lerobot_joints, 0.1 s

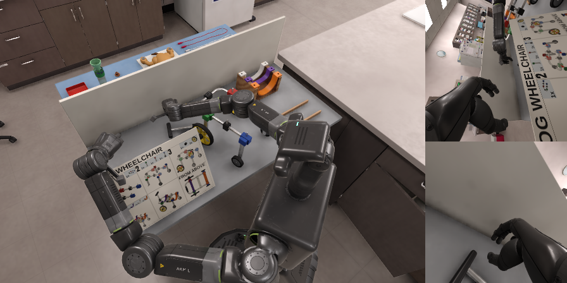R joints 75 33 -89 61 29 -70 85, 673 -358 117, 14 -22 -96, 73 -63 25, 26, tips 15 26 124, 23 67 125, 6 67 125, -10 41 66, -21 39 60. L joints 74 18 -41 66 79 -72 -71, 648 61 338, 56 -14 -82, 7 99 -13, 60, tips 15 -9 124, 24 -84 125, 6 -84 125, -10 -40 66, -22 -39 59. Torso joints 390. Base. Camera 82 417 1179, 23 -54 -81, -90 -43 3
{"right_j1.pos": 75.4, "right_j2.pos": 32.8, "right_j3.pos": -89.3, "right_j4.pos": 60.9, "right_j5.pos": 28.9, "right_j6.pos": -69.8, "right_j7.pos": 84.8, "right_grip.pos": 27, "right_thumb_x.pos": 15.2, "right_thumb_y.pos": 25.8, "right_thumb_z.pos": 124.2, "right_index_x.pos": 23.5, "right_index_y.pos": 67.5, "right_index_z.pos": 125.1, "right_middle_x.pos": 6.0, "right_middle_y.pos": 66.9, "right_middle_z.pos": 124.9, "right_ring_x.pos": -10.2, "right_ring_y.pos": 40.7, "right_ring_z.pos": 65.5, "right_little_x.pos": -21.5, "right_little_y.pos": 39.1, "right_little_z.pos": 60.1, "left_j1.pos": 74.4, "left_j2.pos": 18.3, "left_j3.pos": -40.7, "left_j4.pos": 65.6, "left_j5.pos": 79.0, "left_j6.pos": -71.6, "left_j7.pos": -70.5, "left_grip.pos": 63, "left_thumb_x.pos": 15.3, "left_thumb_y.pos": -9.0, "left_thumb_z.pos": 124.3, "left_index_x.pos": 23.6, "left_index_y.pos": -84.4, "left_index_z.pos": 125.5, "left_middle_x.pos": 6.0, "left_middle_y.pos": -84.4, "left_middle_z.pos": 125.0, "left_ring_x.pos": -9.8, "left_ring_y.pos": -40.0, "left_ring_z.pos": 65.7, "left_little_x.pos": -21.6, "left_little_y.pos": -38.7, "left_little_z.pos": 59.1, "t1.pos": 389.5, "forward.pos": 0.0, "left.pos": 0.0, "turn_left.pos": 0.0}

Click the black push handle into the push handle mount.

{"right_j1.pos": 74.4, "right_j2.pos": 31.0, "right_j3.pos": -87.6, "right_j4.pos": 56.8, "right_j5.pos": 35.0, "right_j6.pos": -74.8, "right_j7.pos": 81.5, "right_grip.pos": 27, "right_thumb_x.pos": 15.3, "right_thumb_y.pos": 25.8, "right_thumb_z.pos": 124.2, "right_index_x.pos": 23.4, "right_index_y.pos": 66.7, "right_index_z.pos": 125.6, "right_middle_x.pos": 5.7, "right_middle_y.pos": 67.3, "right_middle_z.pos": 125.4, "right_ring_x.pos": -10.2, "right_ring_y.pos": 41.0, "right_ring_z.pos": 64.9, "right_little_x.pos": -21.2, "right_little_y.pos": 39.1, "right_little_z.pos": 60.2, "left_j1.pos": 74.4, "left_j2.pos": 18.3, "left_j3.pos": -40.7, "left_j4.pos": 65.6, "left_j5.pos": 79.0, "left_j6.pos": -71.6, "left_j7.pos": -70.5, "left_grip.pos": 63, "left_thumb_x.pos": 15.1, "left_thumb_y.pos": -8.5, "left_thumb_z.pos": 124.3, "left_index_x.pos": 23.8, "left_index_y.pos": -84.7, "left_index_z.pos": 125.4, "left_middle_x.pos": 5.9, "left_middle_y.pos": -84.2, "left_middle_z.pos": 125.0, "left_ring_x.pos": -9.8, "left_ring_y.pos": -39.9, "left_ring_z.pos": 65.7, "left_little_x.pos": -21.0, "left_little_y.pos": -38.3, "left_little_z.pos": 58.8, "t1.pos": 389.5, "forward.pos": 0.0, "left.pos": 0.0, "turn_left.pos": 0.0}
